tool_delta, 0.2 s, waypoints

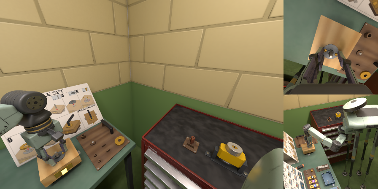R -347 386 248, 0 100 0, 32 0 95, 42. Base. Camera 475, 0 42 91, 100 0 0

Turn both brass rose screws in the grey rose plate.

R499497500500500539489 B500500500
